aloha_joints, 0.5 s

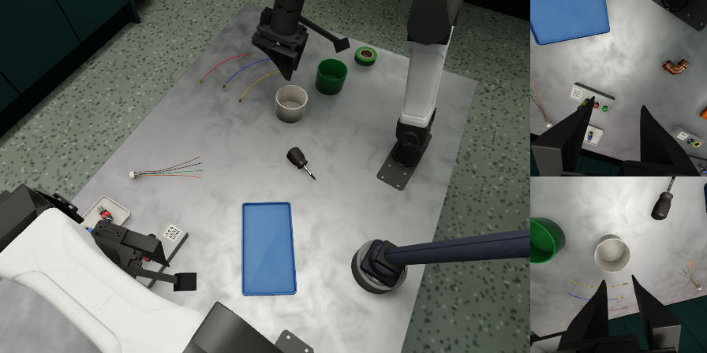R joints 4 16 82 77 80 -7, 379 -253 989, 8 18 -98, -20 97 16, 42. L joints -2 5 94 85 86 14, 299 285 1000, -6 -8 -100, -27 96 -6, 75. Camera 105 271 1546, 26 -40 -88, -82 -57 2
[-0.035, 0.090, 1.632, 1.478, 1.494, 0.237, 1.00, 0.074, 0.278, 1.430, 1.344, 1.401, -0.117, 0.56]

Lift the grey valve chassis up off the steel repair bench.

[-0.132, 0.200, 1.621, 1.442, 1.379, 0.450, 1.00, 0.167, 0.138, 1.513, 1.312, 1.237, -0.300, 0.56]
